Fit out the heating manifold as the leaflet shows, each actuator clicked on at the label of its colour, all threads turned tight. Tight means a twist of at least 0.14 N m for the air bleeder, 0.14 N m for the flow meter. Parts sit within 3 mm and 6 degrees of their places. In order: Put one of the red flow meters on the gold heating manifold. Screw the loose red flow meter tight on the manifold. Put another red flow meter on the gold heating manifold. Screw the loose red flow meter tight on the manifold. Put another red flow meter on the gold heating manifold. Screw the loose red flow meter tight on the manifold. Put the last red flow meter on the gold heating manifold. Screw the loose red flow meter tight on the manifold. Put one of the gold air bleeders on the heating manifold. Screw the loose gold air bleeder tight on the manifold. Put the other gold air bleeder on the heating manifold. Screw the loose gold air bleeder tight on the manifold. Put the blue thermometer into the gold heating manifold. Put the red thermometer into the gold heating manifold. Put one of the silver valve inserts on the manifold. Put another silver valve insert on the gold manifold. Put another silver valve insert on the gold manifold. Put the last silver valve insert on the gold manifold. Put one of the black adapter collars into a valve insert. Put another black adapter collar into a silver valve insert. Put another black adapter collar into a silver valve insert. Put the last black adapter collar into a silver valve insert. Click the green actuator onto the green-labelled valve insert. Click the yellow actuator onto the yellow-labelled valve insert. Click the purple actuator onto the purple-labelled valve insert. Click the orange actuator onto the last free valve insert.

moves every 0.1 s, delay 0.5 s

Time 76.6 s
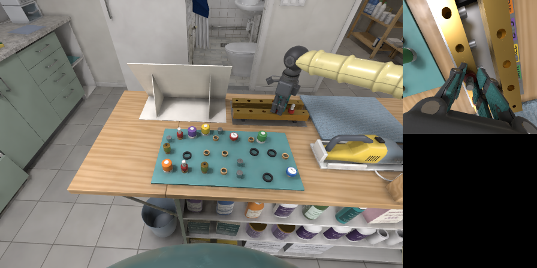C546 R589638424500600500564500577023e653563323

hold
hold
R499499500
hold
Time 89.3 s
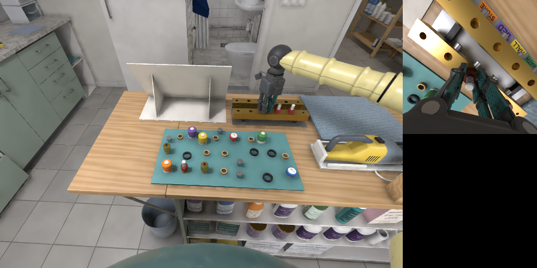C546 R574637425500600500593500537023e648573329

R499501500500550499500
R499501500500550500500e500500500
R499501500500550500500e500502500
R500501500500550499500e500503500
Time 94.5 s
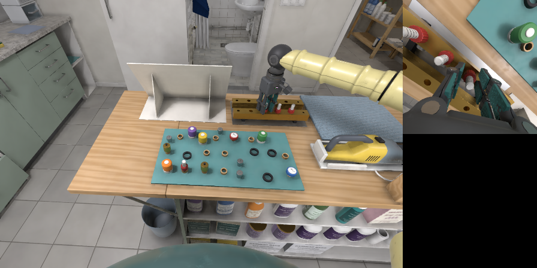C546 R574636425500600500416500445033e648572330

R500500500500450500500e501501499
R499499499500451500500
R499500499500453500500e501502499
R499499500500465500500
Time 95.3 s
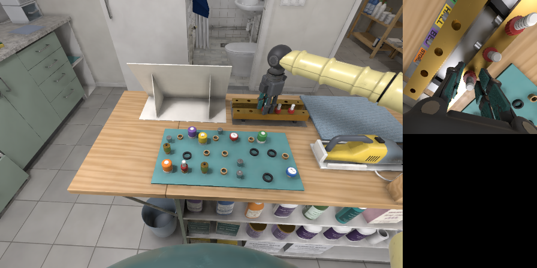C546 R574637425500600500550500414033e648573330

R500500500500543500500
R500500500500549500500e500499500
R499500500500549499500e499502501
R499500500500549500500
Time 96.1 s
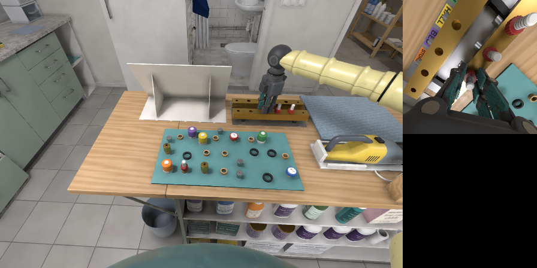C546 R574636425500600500515500401023e648573330

R499500499500549500500e500500500
R499500499500550500500
R499500499500549500500e501501499
R499500499500549500500
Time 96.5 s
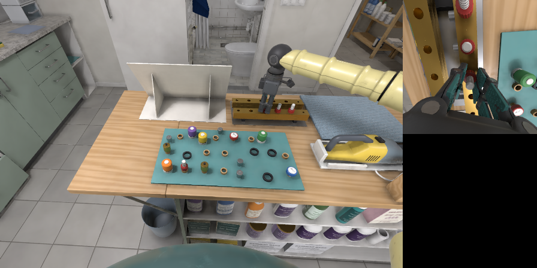C546 R574636425500600500444500417023e648572329

R499500499500550500500e500500500
R499500499500550500500
R499500499500549500500e500500500
R499500499500549500500e500501500
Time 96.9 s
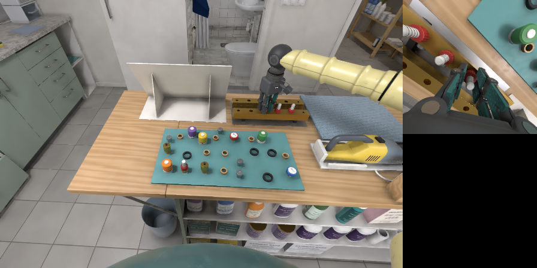C546 R574636425500600500402500479023e648571329

R499500499500549500500e501502499
R499500500500549500500
R499500500500549500500e499498501
R499500500500549500500e500500500
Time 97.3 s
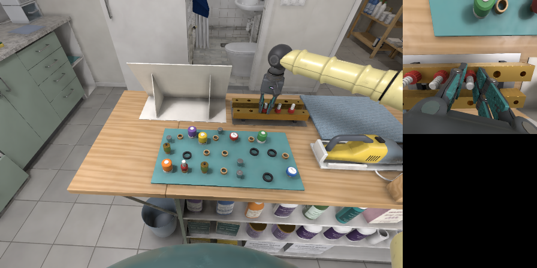C546 R574636425500600500415499552023e648571329

R499500500500549500500e500500500
R499500500500549500500
R499500500500545500500e500501500
R499500500500526500500
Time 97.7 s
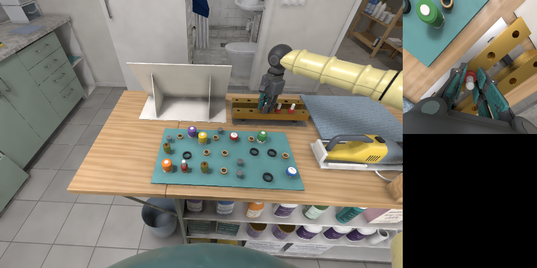C546 R574636425500600500473500596023e648570330

R499500500500508500500
hold
R499500500500500500500
R499500500500500500510
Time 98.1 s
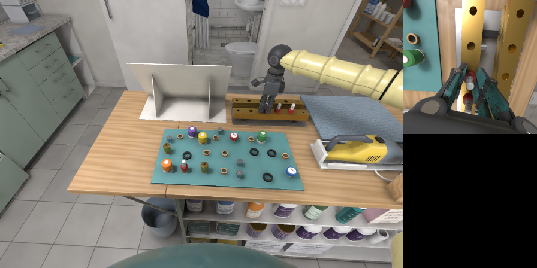C546 R574637425500600500546500589023e648570330

R499500500500498500500
R499500500500491500500
R499500500500474500500
R500499499500458500500e501502499
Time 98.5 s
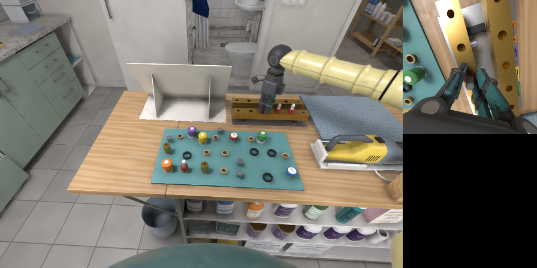C546 R574637425500600500558500581023e648570330

R500499499500451500500
R500500500500451500500e501502499
R499499500500450500500
R499500500500450500500e500501500
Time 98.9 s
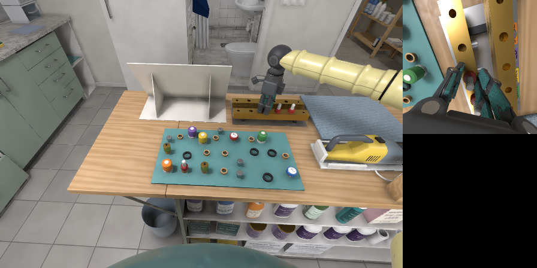C546 R574637425500600500549500587033e648570330

R499499500500451500500e500503500
R500500500500451500500
R500500500500450500500e500501500
R499499499500450500500e500503501
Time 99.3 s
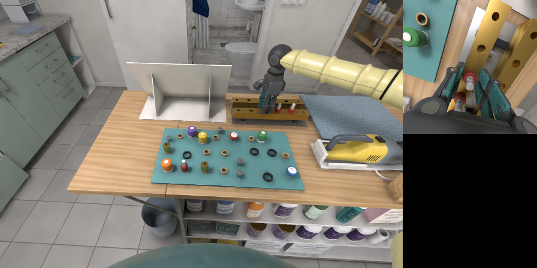C546 R574636425500600500478500597033e648570329

R499499499500450500500
R499500500500451500500e499500501
R499501499500451499500e499505501
R500499500500451499500
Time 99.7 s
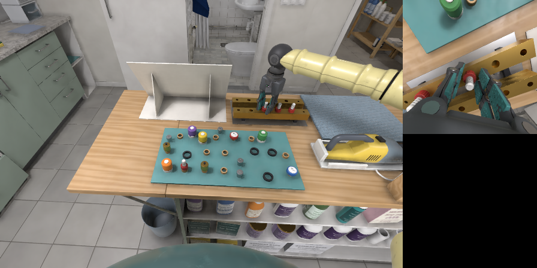C546 R574636425499600500417499555033e648570329

R500498500500450500500e500499500
R499499499500450500500e501503499
R499501499500451500500
R499500500500451500500e500501500
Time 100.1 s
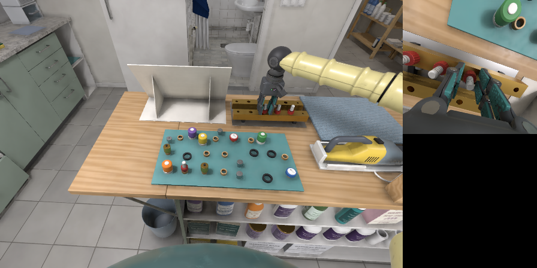C546 R574637425499600500402499482033e648572330

R499499500500450500500
R499500500499450500500e500503500
R500499500500450500500
R500500500500451500500e501501499
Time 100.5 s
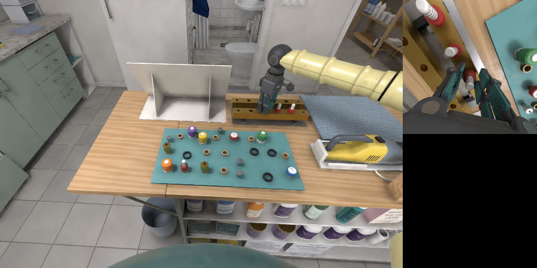C546 R574636425500600500441500419033e648572330

R499499500500454500500
R499500500500466500500
R499499499500480500467e501501499
R499499499
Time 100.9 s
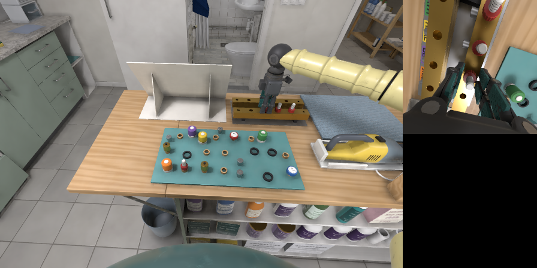C546 R574637425500600500514500401033e648573330

R500500500500505500500
R500500500500525500500
R500500500500542500500e500499500
R500500500500549500500e501502499
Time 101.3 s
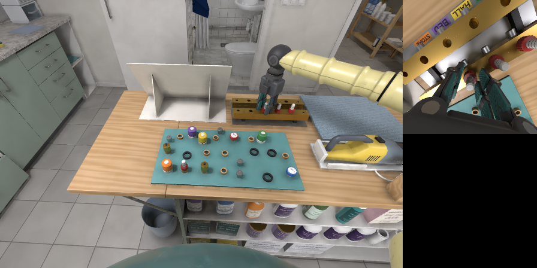C546 R574637425500600500567500425033e648573330

R500500500500550499500
R500500500500549499500e499500501
R500500500500549500500
R500500499500549500500e501500499
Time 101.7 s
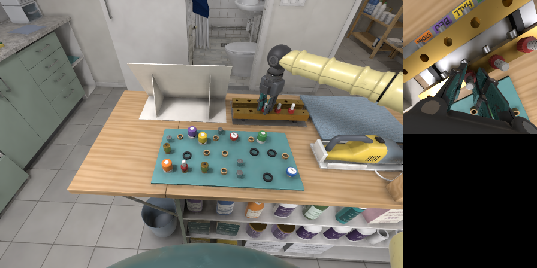C546 R574637425500600500549500413024e648572330

R500500499500549499500
R500500499500549499500e500501500
R500500499500549499500
R500500499500549500500e500499500
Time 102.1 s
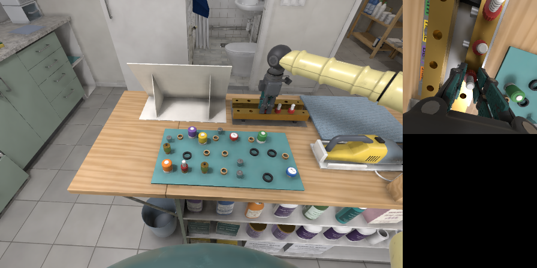C546 R574637425500600500476500403024e648572330

R499500499500549500500e500499500
R499500499500549499500e500502500
R499500499500549500500
R499500499500549500500e500499500
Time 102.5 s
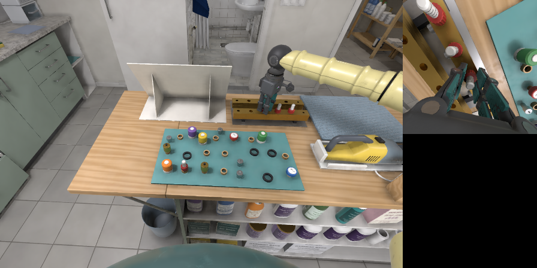C546 R574637425500600500416500446024e648572329

R499500499499549500500
R499500499500549500500e500499500
R499500499500549500500
R499500499500549500500e500500500
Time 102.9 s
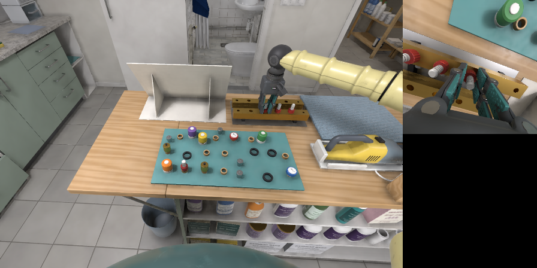C546 R574637425499600500402499518024e648572329

R499500499500549500500
R498500499500549500500e500501500
R498500499500549500500
R498500500500549500500e499500501
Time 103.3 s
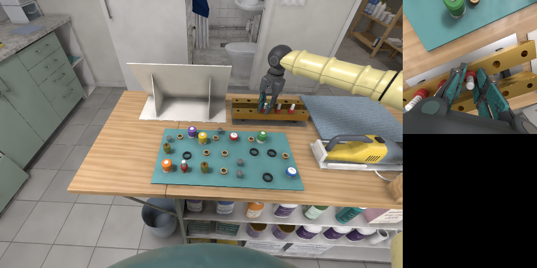C546 R574637425500600501440499580024e648571329

R498500500500544500500
R499500500500526500500
R499500500500509500500
hold
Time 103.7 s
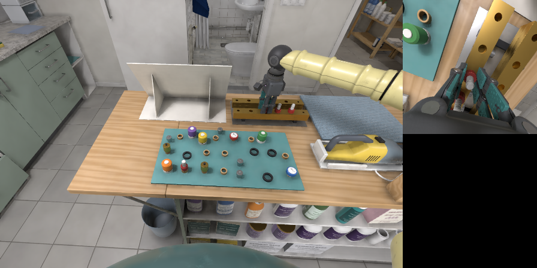C546 R574637425500600500511499599024e648570329

hold
R498500500500497500510
R498500500500492500500e501503499
R499500500500475501500
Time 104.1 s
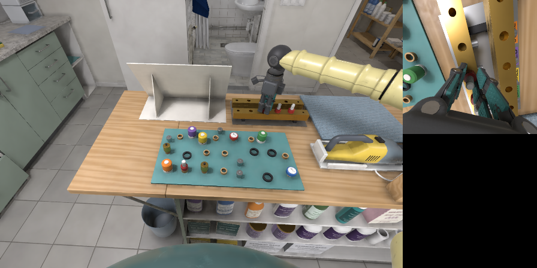C546 R574637425500600500558500581024e648570330

R500500500500458500500e501502499
R500499500500451500500
R499499500500450500500e501503499
R499498500500450500500
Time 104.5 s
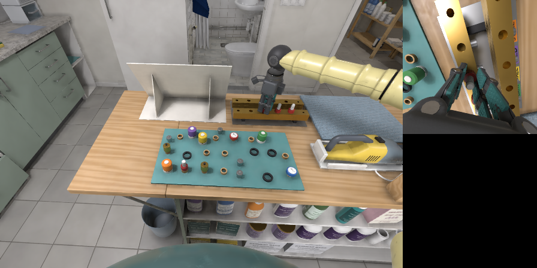C546 R574637425500600500556500583032e648570330

R500500499500449500500e501502499
R500500500500449500500
R500500500500449500500e500501500
R499499500500449500500e500502500
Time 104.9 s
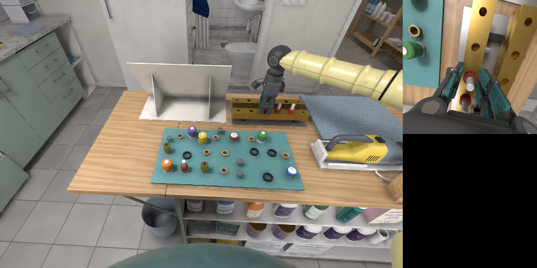C546 R574637425500600500497500600034e648571329

R499499499500449500500e499504502
R499499500500450500500
R500501500500449500500e499499501
R499501499500449499500e499504501
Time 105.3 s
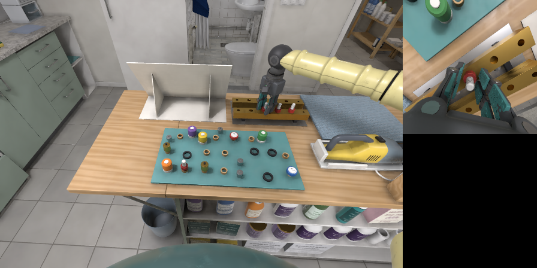C546 R574636425500600500428499569034e648571329

R499498500500449500500
R499499500500450500500e500500500
R499500499500450500500
R499500499500450500500e501502499
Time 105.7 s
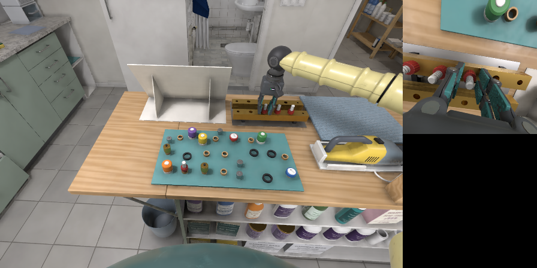C546 R574638425499600500400499499034e648573330

R500499500500449500500
R500500500500449500500e500501500
R499499500500450500500e500502500
R499500499500450500500
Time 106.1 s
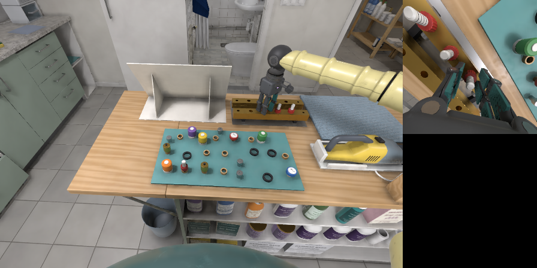C546 R574637425500600500430500429034e648572330

R499499500500452500500e500501500
R500499500500463500500
R500500500500478500466
hold
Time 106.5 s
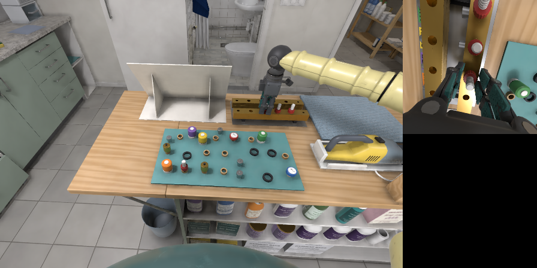C546 R574637425500600500500500400034e648573330

R499499499500503500500
R499499499500523500500e501502499
R499499499500541500500
R499499499500549500500e500500500
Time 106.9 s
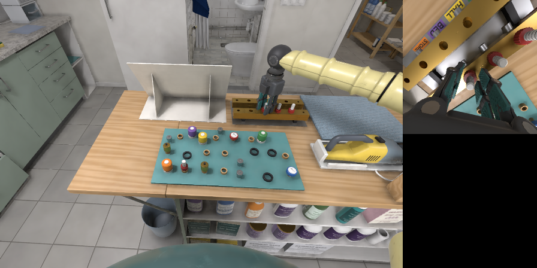C546 R574637425500600500559500419034e648572330

R499499499500550499500
R499499499500550500500e500500500
R499499500500551500500
R499499500500551500500e500500500
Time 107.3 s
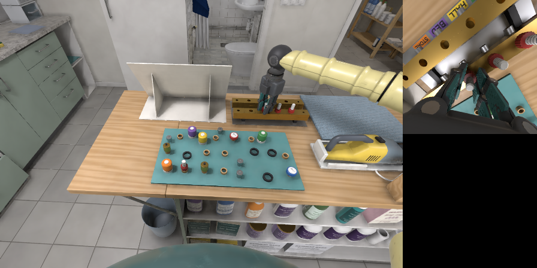C546 R574637425500600500542500409023e648572329

R499499500500551500500
R499499500500551500500e501500499
R499499500500551499500
R499499500500551500500e500499500
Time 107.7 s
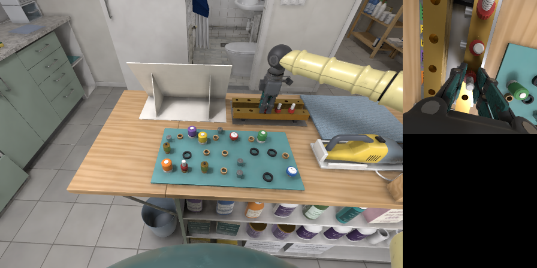C546 R574636425500600500467500406023e648571330

R499499500500551500500e500501500
R499499500500551499500e500502500
R499499500500551499500
R499499500500550500500e500498500
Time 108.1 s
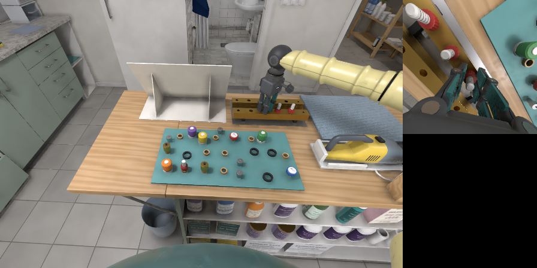C546 R574637425500600500410500456023e648572330

R499499500500551499500
R499499500500551499500e499500501
R499499500500551500500
R499499500500551500500e500499500
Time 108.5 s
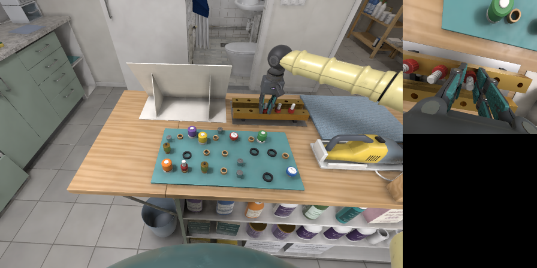C546 R574638425499600500405500532023e648572329

R499499500500550499500
R499499500500548500500e500499500
R499499500500544500500
R499499500500538499500e499501501
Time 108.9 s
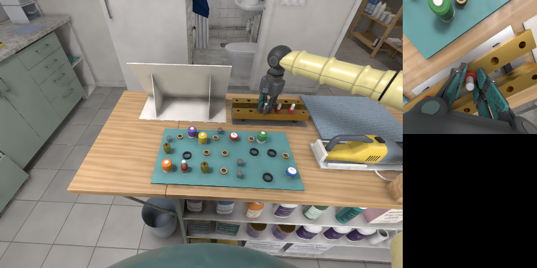C546 R574637425499600500456500590023e648571329

R499499500500529500500
R499499500500515500500
R499499499500506500500
hold
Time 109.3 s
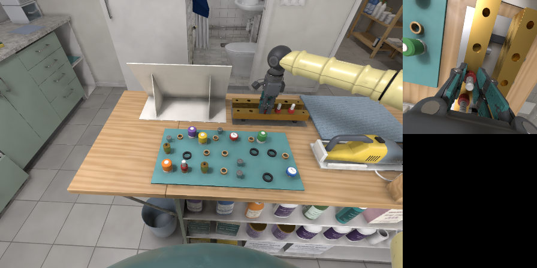C546 R574638425500600500528500596023e648570330

hold
R499499500500500500510
hold
hold
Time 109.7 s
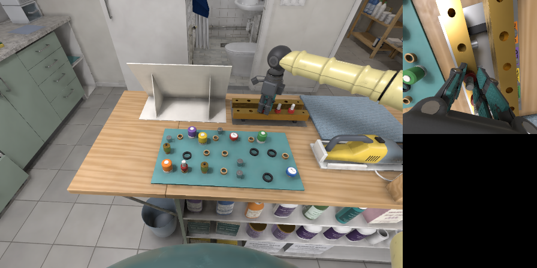C546 R574638425500600500558500582024e648571330

hold
hold
hold
R500488499
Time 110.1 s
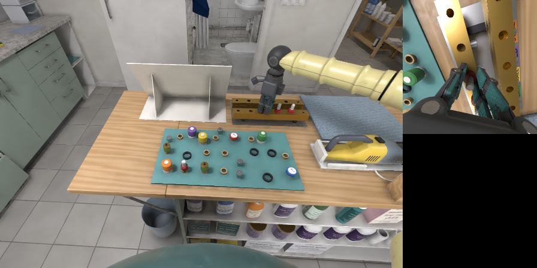C546 R574637425500600500558500581028e648571330

R499476499500499500500
R497466498500494500500e500489499
R494464496500487500513e500491499
R488468490500478500500e499489500
R478475482500472500500e499491500
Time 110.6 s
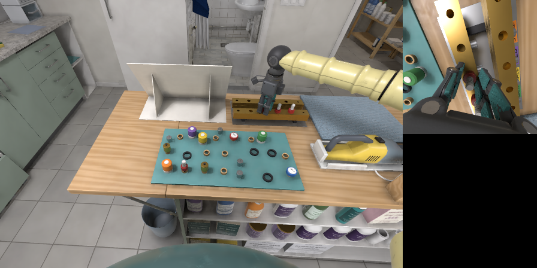C546 R574636425500600500558500581034e648570329

R466485472500470500500e498494501
R457493465500469500500e496495503
R452500461499469500500e494500506
R451506460499470500500e491503509
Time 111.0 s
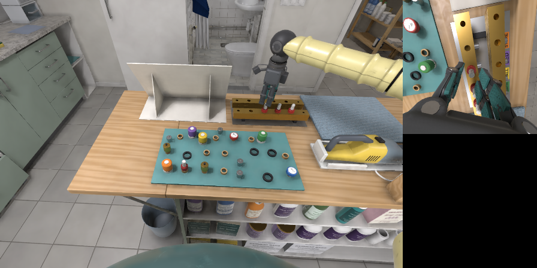C546 R572621423500600500541500591047e648565329

R451510459499470500500e487503512
R451511459499470500500e486503513
R450511459499469501500e483503515
R450511459499469501500e480504517
